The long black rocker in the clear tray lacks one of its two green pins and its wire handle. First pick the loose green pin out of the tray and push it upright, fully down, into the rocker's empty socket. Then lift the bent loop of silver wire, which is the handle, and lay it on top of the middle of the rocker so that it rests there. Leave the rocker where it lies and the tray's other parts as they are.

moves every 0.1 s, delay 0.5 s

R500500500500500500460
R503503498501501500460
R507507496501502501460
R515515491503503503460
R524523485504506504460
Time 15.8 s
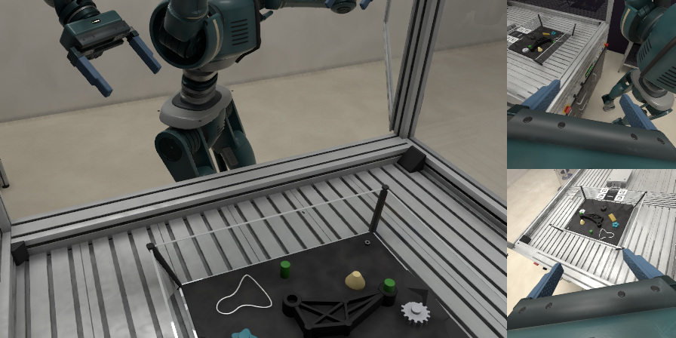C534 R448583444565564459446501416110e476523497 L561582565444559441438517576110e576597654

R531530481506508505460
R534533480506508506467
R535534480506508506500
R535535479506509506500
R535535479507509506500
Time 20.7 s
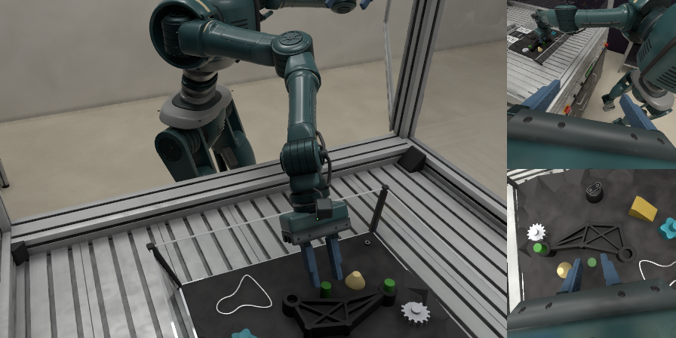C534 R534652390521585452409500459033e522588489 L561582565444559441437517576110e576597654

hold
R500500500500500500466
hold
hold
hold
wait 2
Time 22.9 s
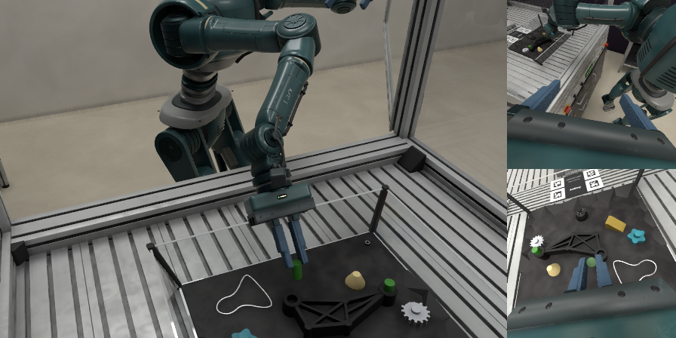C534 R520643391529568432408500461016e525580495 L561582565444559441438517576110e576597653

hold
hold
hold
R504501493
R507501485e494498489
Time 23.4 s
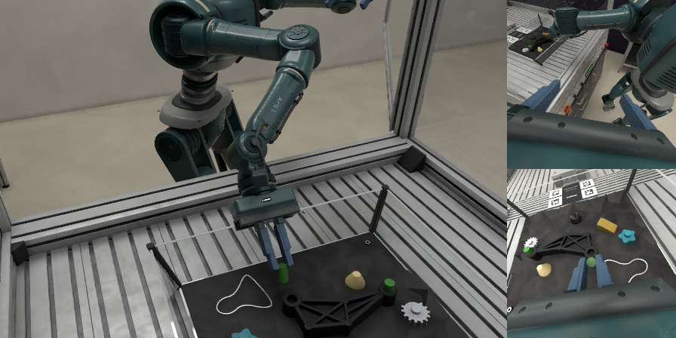C534 R515645391530562427408500462016e527586496 L561582565444559441438517576110e576597654

R508502482
R508501484
R506502489
R503503494
R500505499
R499505501
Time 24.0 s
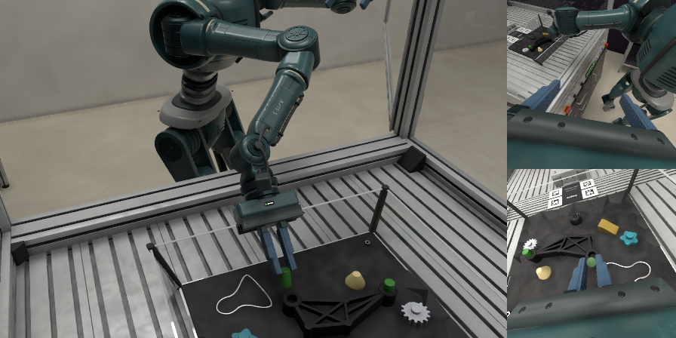C534 R517646388530562427408500462016e525586494 L561582565444559441437517576110e576597654

R499503502
R499502503
R499502503
R499501503
R499501503502500500500
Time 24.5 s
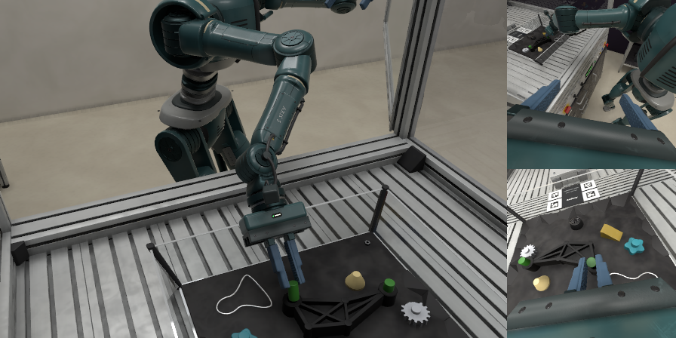C534 R519647383530562427408500462016e523588491 L561582565444559441437517576110e576597654

R499501502504500501500
R500502500508500503500
R501502499512499505500
R502502498514499505500
R502502497515500505500
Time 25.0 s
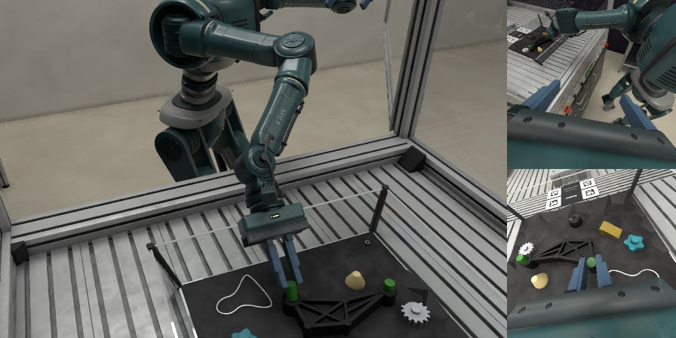C534 R519648385530562427408500462016e524589492 L561582565444559441438517576110e576597654

R503502496513500505500
R503504496511500505500
R502504496506500503500
R501504496
hold
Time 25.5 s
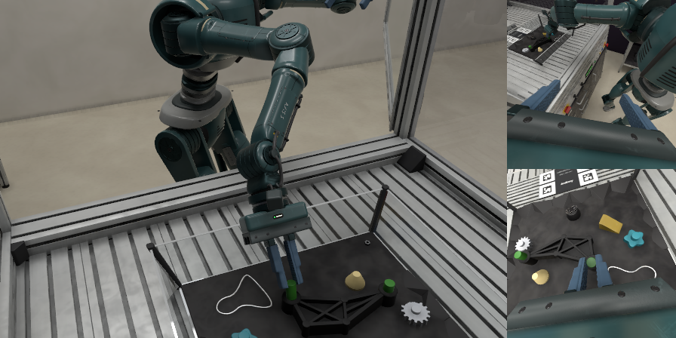C534 R519648385526574438408500461016e521582487 L561582565444559441438517576110e576597654

hold
hold
R501504499
R501506499
R501508499
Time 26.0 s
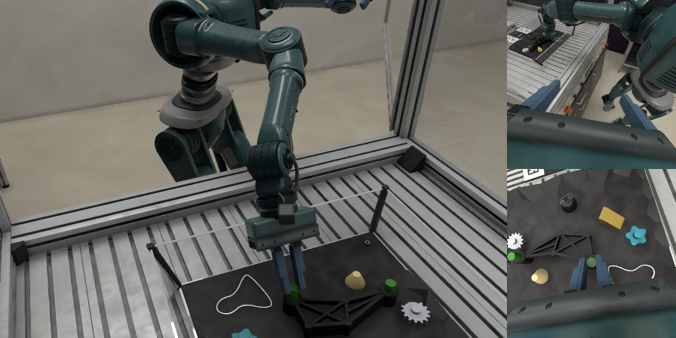C534 R519649383520585451408500462016e517583482 L561582565444559441437517576110e576597654

R500509499
hold
hold
hold
R500503500501500500513
hold
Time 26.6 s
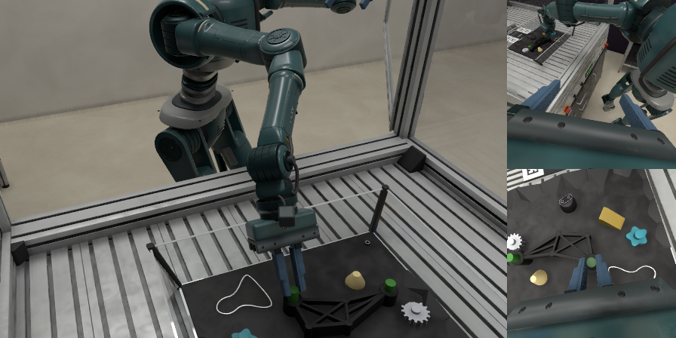C534 R520650383520585451408500462016e516584481 L561582565444559441438517576110e576597654

hold
hold
R500496500
R500493499
R497488502500498500500
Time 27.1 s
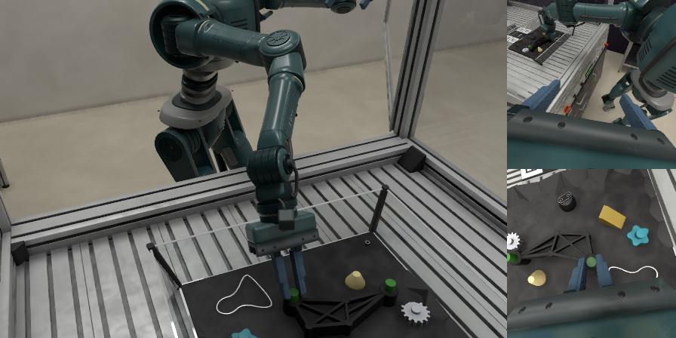C534 R520652383520585451408500462022e516585481 L561582565444559441438517576110e576597654

R492486506500496500500
R484491510500494500500e498481501
R477503515500491500500e496483499
R478512514500491500488e496493497
R485516509500495500500
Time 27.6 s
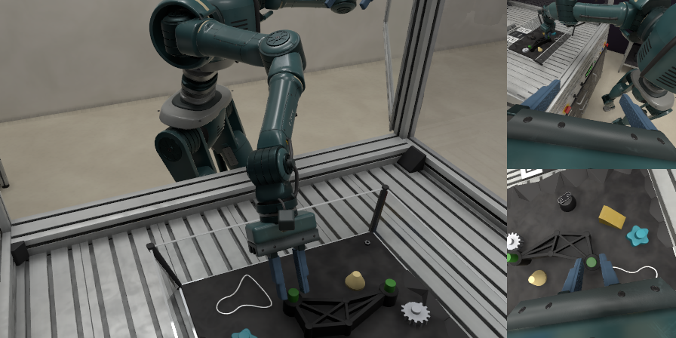C534 R520651382520585451408500462029e516584481 L561582565444559441438517576110e576597654

R493514504500498500500
R498508501
hold
hold
hold
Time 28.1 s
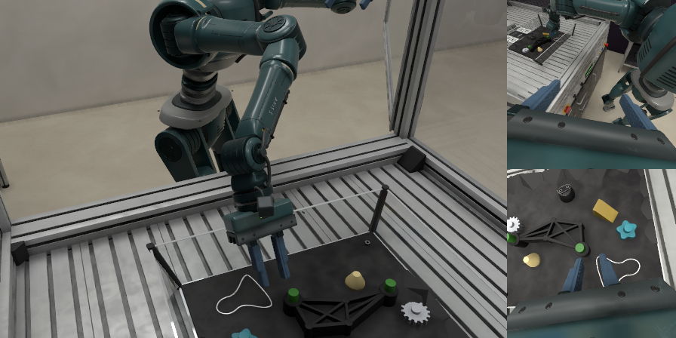C534 R511649388526585454413500451029e515577481 L561582565444559441438517576110e576597654

R500504501
R500508501500499500500
R499512501
R499513501
R500511501
R500508500
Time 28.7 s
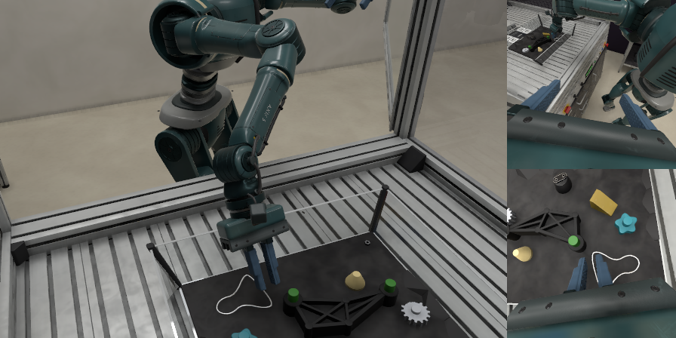C534 R509653389527585454414500449017e515579480 L561582565444559441438517576110e576597654

hold
R500502500
hold
hold
R500502500
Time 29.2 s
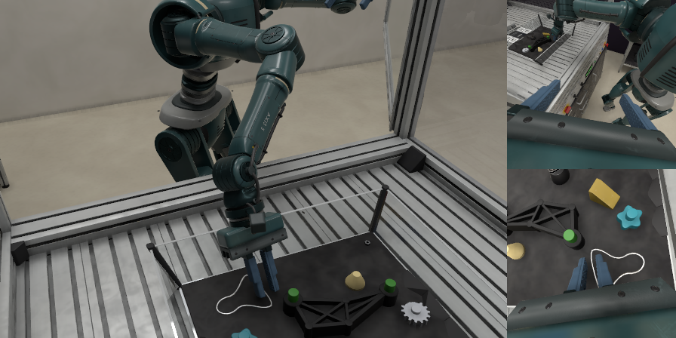C534 R509659389527585454414500449017e515582480 L561582565444559441438517576110e576597654

R500503500
hold
hold
R500503500501500500482
hold
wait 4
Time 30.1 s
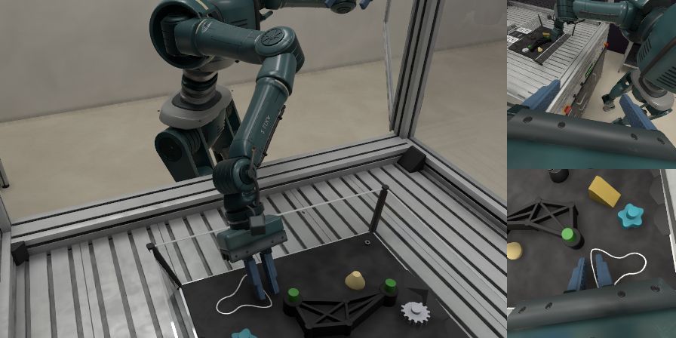C534 R509660389528584454414500449017e515583479 L561582565444559441438517576110e576597654

R501502500
R501495500
R501487501
R501473500
R504465500500499500500
